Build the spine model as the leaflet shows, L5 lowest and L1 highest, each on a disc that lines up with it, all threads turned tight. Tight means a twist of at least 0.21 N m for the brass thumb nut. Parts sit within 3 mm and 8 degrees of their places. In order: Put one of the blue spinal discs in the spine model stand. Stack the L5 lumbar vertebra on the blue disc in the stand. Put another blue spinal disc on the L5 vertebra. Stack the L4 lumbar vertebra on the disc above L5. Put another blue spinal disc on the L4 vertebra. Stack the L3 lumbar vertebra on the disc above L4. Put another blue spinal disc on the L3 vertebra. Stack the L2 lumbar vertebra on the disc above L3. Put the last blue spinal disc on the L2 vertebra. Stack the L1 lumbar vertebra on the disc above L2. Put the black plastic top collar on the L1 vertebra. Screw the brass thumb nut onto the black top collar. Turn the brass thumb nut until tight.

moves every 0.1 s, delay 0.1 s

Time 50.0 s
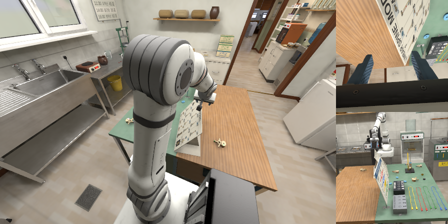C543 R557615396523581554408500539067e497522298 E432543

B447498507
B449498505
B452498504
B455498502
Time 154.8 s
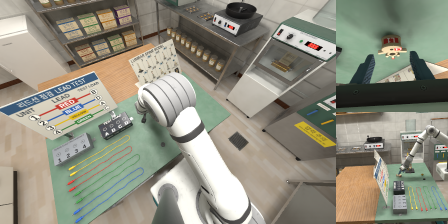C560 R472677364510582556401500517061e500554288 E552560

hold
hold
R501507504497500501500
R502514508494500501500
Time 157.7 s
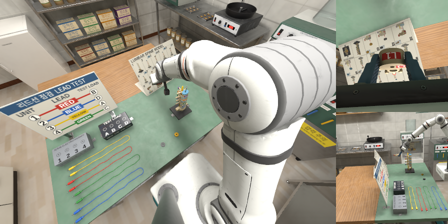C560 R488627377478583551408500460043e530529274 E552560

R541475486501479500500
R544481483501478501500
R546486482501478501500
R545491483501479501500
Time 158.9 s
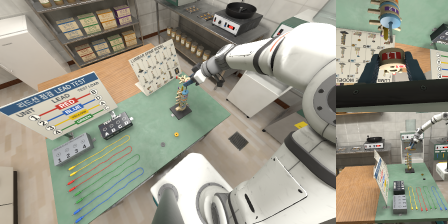C560 R525614362449581529450500413043e552522264 E552560

hold
R500500500500506500500
R500500501500512500500
R501501500500517500500
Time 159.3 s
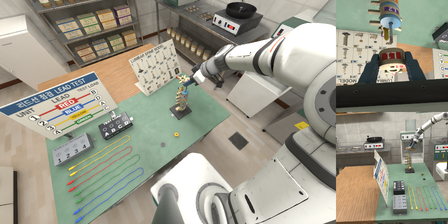C560 R525614363452581533443500418043e551521262 E552560

R501503500500520500500
R501504500501520501500
R501504500501517500500
R501503500500513500500
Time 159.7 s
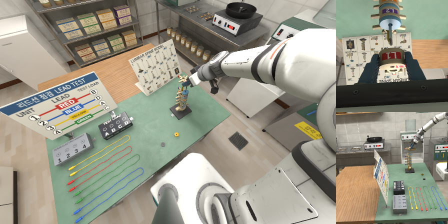C560 R525616363461581545425500434043e550520259 E552560

R501503500500508500500
R500506500500504500500
R500508500
R500510500
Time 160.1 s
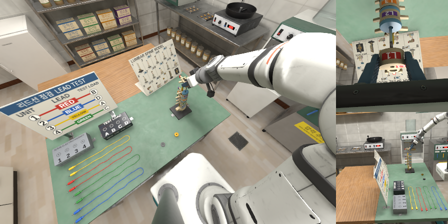C560 R526618363466581549418500443043e549519257 E552560

R500512500
R500518500
R500524499
R501523500
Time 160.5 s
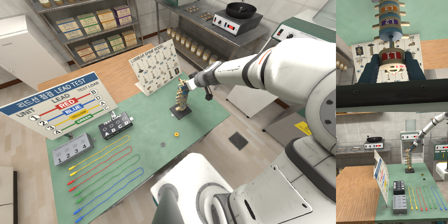C560 R526624363466581548418500443043e549520260 E552560

R501518500
R500511499
R500506500
hold
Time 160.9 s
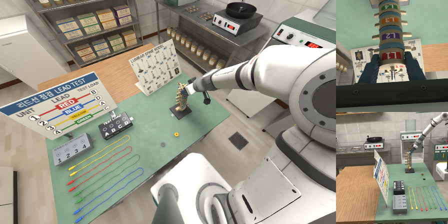C560 R526631363466581549418500443043e549522265 E552560

R500501500
hold
hold
R500500500
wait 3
R500500500500500500515
hold
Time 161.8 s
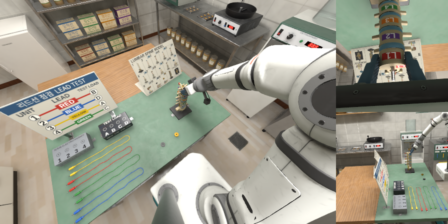C560 R526631363466581549418500443043e549522265 E552560

hold
hold
R502498497
R507495490
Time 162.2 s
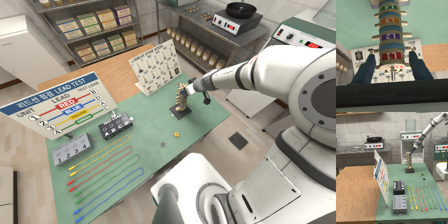C560 R526631363466581549418500443058e549522265 E552560

R511492483
R510493480500498500500
R506499478499495499490
R501508473498489499500
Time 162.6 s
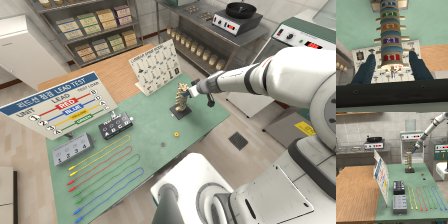C560 R529629357466580548419500442058e550520260 E552560

R496515466498484498500
R492520461497479497500
R489522459497476497500
R487523461497475497500
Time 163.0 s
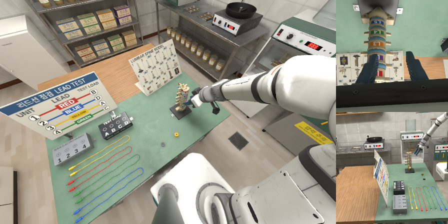C560 R528634343459583538433501425048e551519257 E552560

R485523463497474496500
R483523466497474496500
R482523469498474496500
R480523472499474495500
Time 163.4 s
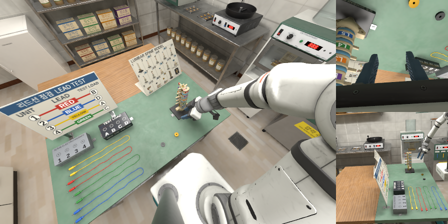C560 R522644327453586518466500406048e550520260 E552560

R478523475499474495500
R477524477499474495500
R476525479500474495500
R475526480501474495500
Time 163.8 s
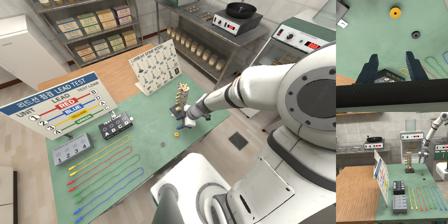C560 R513654316456590498504500400048e545523268 E552560

R474527481501474495500
R474528481502475495500
R475529482502476496500
R477528482502478496500
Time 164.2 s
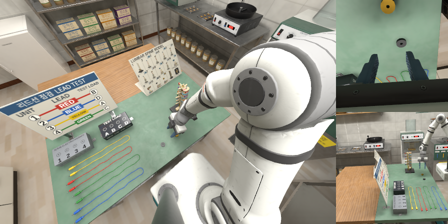C560 R501667307468593484545500411048e531531278 E552560

R481526485502482497500
R486521488502487498500
R492514492501492499500
R496506496
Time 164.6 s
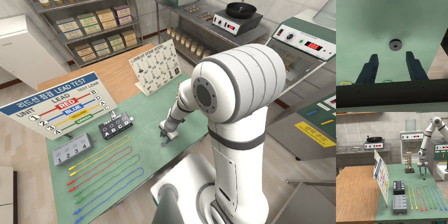C560 R493678301477595479565500424048e522536282 E552560

hold
hold
hold
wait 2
R500500500
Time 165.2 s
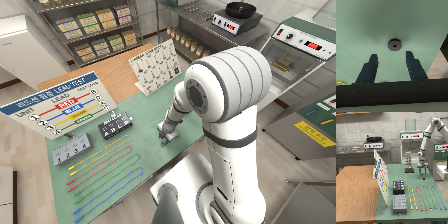C560 R493679300477595479566500425048e522537282 E552560

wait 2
R499508496
R498516493
R498521492
R498522493
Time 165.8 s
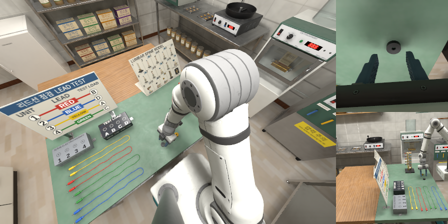C560 R492684298477595479566500425048e519540285 E552560

R498518495
R498512498500500500460
R499506499501500500460
R500502499500500500460
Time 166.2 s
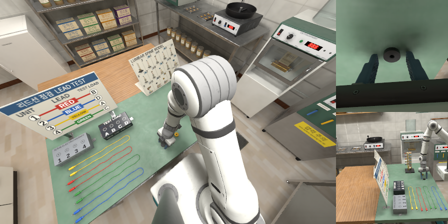C560 R491690297477595480566500425043e516544289 E552560

R500500500500500500460
R500499501500500500466
hold
R500499500
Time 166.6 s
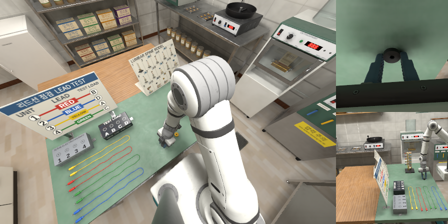C560 R491690297477595479566500425029e516544289 E552560

R500493501
R501485503
R505476508
R508469514
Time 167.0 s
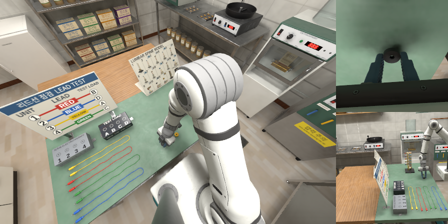C560 R492684298477595479566500425029e519540285 E552560

R510460519
R511452521500499500500
R512447522
R512446522500499500500
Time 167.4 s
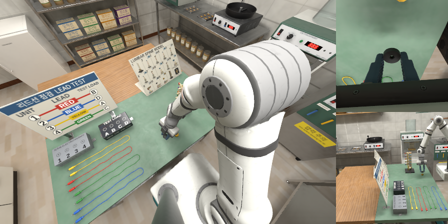C560 R497665307477595480567501426029e529530275 E552560

R512446522500498500500
R512446522
R513448524499498499500
R514450527
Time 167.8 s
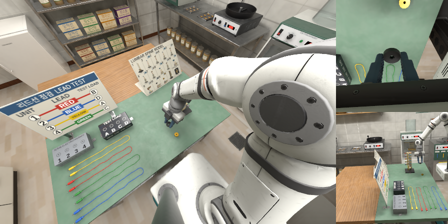C560 R502642317478595479569500427029e537523265 E552560

R517454533
R519458537
R521465542
R523471545
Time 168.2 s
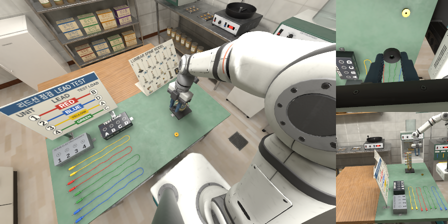C560 R509625329478595479569500428029e540522264 E552560

R525477548500501500500
R526481549
R524486546500502500500
R520490540
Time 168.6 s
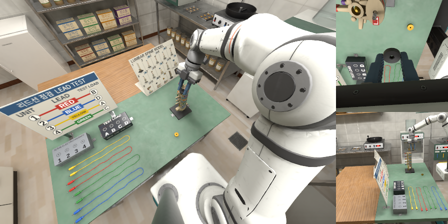C560 R520615349478595479568499427029e543527274 E552560

R514495529501501501500
R510499519501501501500
R505500509
hold
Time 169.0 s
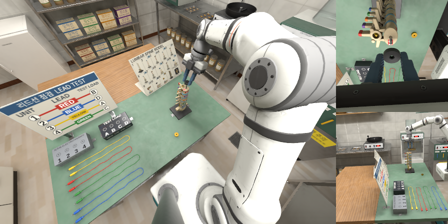C560 R526613361477595479567500426029e546533284 E552560

hold
hold
hold
R500507500500500499500
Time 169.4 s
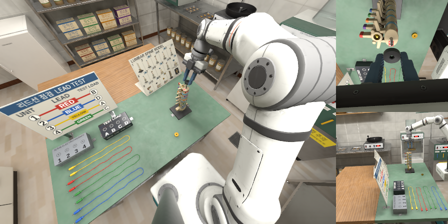C560 R526613361477595479567500426029e546533284 E552560

R500513500
R500515500
R501513499
R501511499
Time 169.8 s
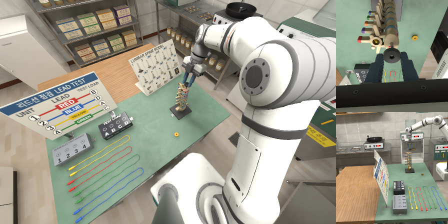C560 R526618361477595479567500426029e546534285 E552560

R500510500
R500512500
R500513500
R500510500
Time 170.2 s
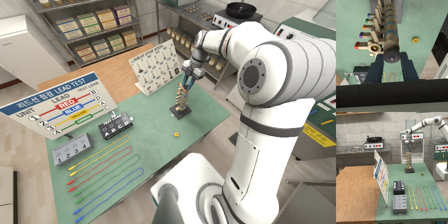C560 R526623361477595479567500426029e546535286 E552560

R500505500
R500502500
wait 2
R500501500500500500516
hold
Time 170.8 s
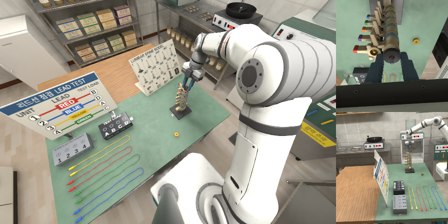C560 R526625361477595479567500425029e546535287 E552560

hold
hold
hold
hold
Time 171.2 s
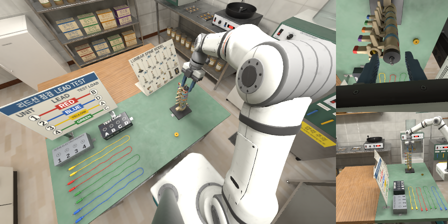C560 R526625361477595479567500425045e546535287 E552560

R502496502
R506490506
R507484504
R503481496501500499500
R496481482503500498503
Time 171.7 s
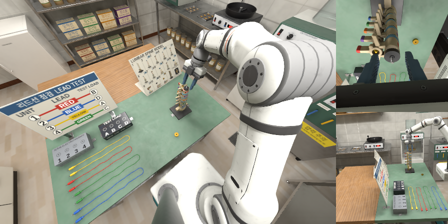C560 R528621362477595480567500425045e546534285 E552560

R490482467504499496500
R488493457505497495500
R487509453505494494500
R488526455505492494500
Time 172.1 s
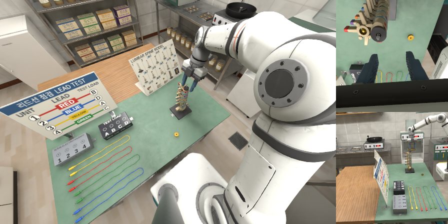C560 R524616348484598485569501427048e544524269 E552560

R489537460505492494500
R490544464505491495500
R492549468505491496500
R493551472505491497500
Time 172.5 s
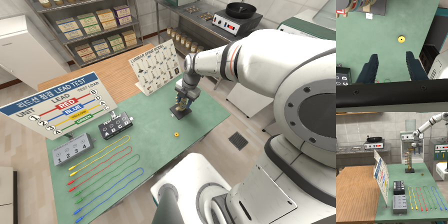C560 R520630332492599491576500435048e542521263 E552560

R493553475504490497500
R493554477504490497500
R493555479504491498500
R494553483503493499500
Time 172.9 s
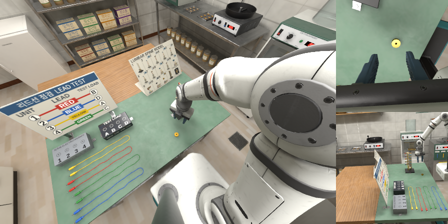C560 R517653321498600496585500447048e537524267 E552560

R495549487502495499500
R497541492501497499500
R499531496
R500519499
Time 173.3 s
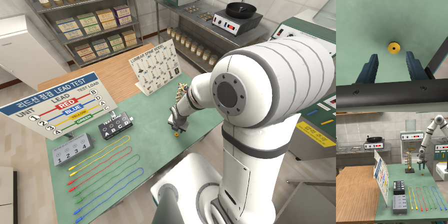C560 R515676315500600499589499454048e529534281 E552560

hold
hold
R500499500
hold
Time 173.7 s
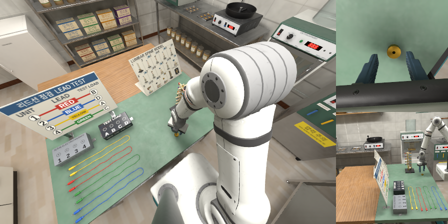C560 R515679315500600500589500454048e528535282 E552560

R500504499500498500500
R500511497500495500500
R500518496500494500500
R500522496500495500500
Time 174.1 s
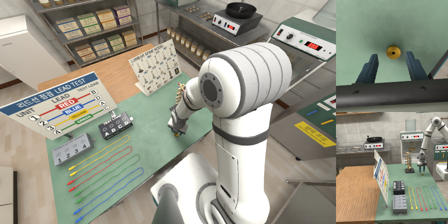C560 R515681315500600500590500457048e527536284 E552560

R500520497500496500500
R500515499
R500509500
hold
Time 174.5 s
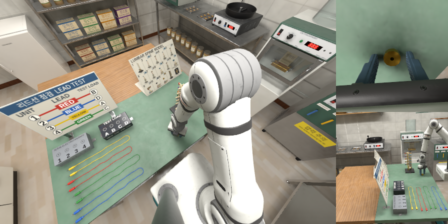C560 R515690314500600500593499462048e524542290 E552560

hold
R501500500501500500460
R501500500500500500460
R500500500500500500460
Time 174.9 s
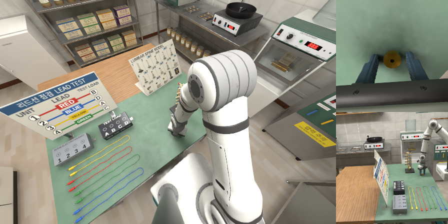C560 R515690314500600500593500462044e524542290 E552560

R499500500500500500465
hold
R500500500
R500498500
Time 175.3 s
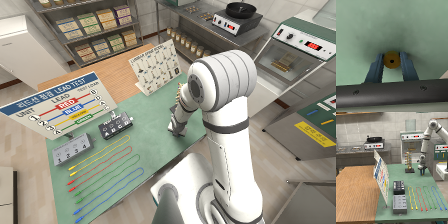C560 R515690314500600500593500462028e524542290 E552560

R500491500
R501482500
R502470503
R502460506500501500500
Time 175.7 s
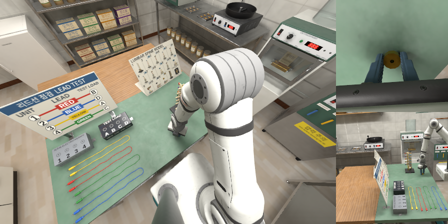C560 R515687314500600500593500462028e526540287 E552560

R503451509
R504446511500501500500
R504443513500501500500
R504443513
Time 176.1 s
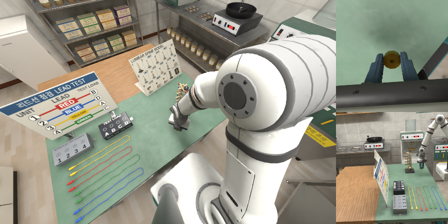C560 R516664318500600500592500461028e534526269 E552560

R504444514500501500500
R504446517
R505449524499501500500
R506453531499501500500
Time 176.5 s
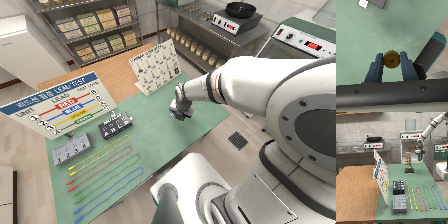C560 R518643323500600501592500460028e539521259 E552560

R508458538500502500500
R510462542
R510466545500502499500
R510469546500503499500
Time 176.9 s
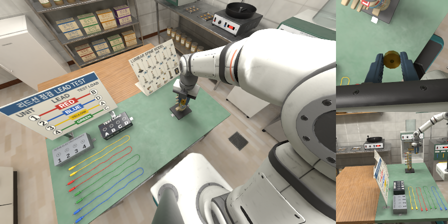C560 R521624339500600500591500458028e541521260 E552560

R510474542
R509479536501502500500
R507486527
R504492519500501500500
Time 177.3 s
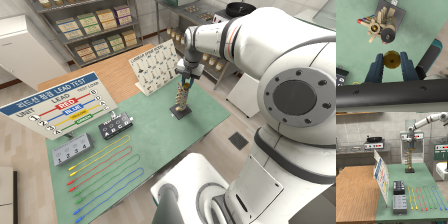C560 R525613356500600500589500455028e542525270 E552560

R502496509
hold
hold
R500500500
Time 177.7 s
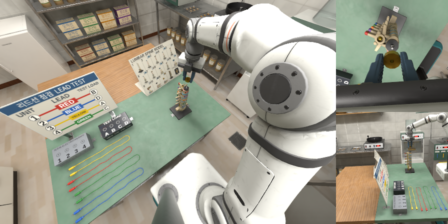C560 R527610361500600500589500455028e542527274 E552560

hold
hold
R500501500
R500503500
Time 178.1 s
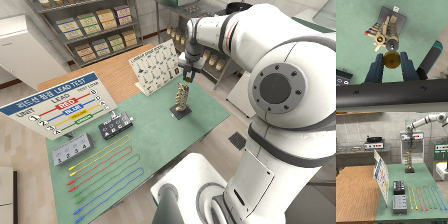C560 R527611361500600500589500455028e542527274 E552560

R501505500
R501505500
R500505500
R500506500
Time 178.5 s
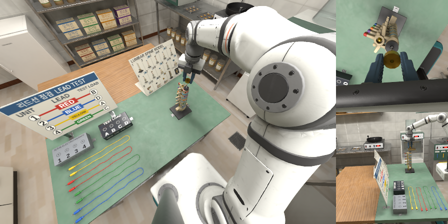C560 R527612361500600500589500455028e542527274 E552560

R500506500
R500505500
R500505500
R500505500
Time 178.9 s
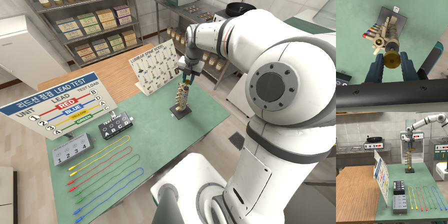C560 R527615362500600500589500455028e542528275 E552560

R500505500
R500505500
R500505500
R500505500
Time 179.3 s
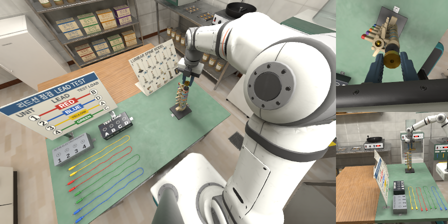C560 R527617362500600500589500455028e542528276 E552560

R500505499
R500505499
R500505500
R500505500
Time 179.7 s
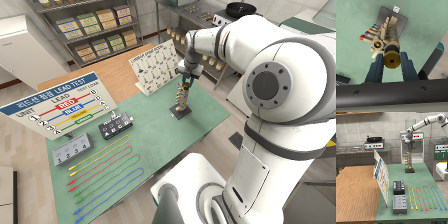C560 R527620361500600500589500455028e541528276 E552560

R500505500
R500505500
R500505500
R500505500
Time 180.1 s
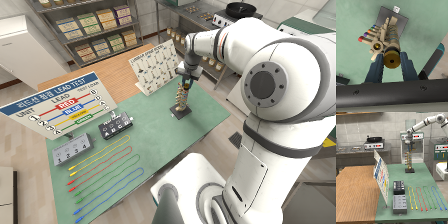C560 R527622362500600500589500455028e541529277 E552560

R500500500
hold
hold
hold
hold
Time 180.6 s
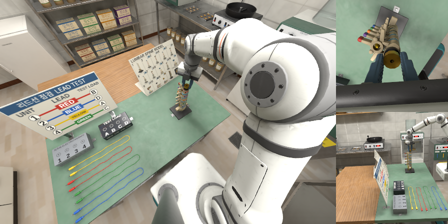C560 R527622361500600500589500455028e541529277 E552560

hold
R500500500500523500500
R500500500500546500500
R500500500500556500500
R500500500500556500500
